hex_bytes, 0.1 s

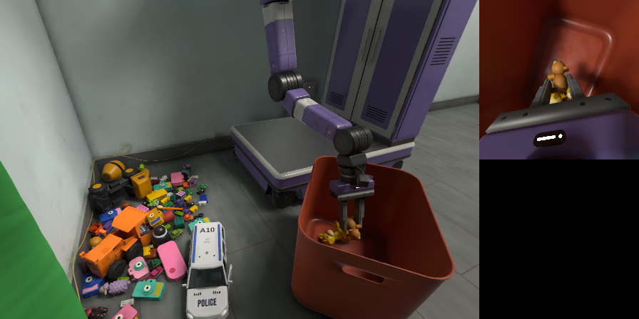R 342 537 513, 12 95 -27, -98 7 -17, 37. Camera 690, 1 52 86, 100 -1 0

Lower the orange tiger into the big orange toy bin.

7CB7E69208167EF7A0FF0
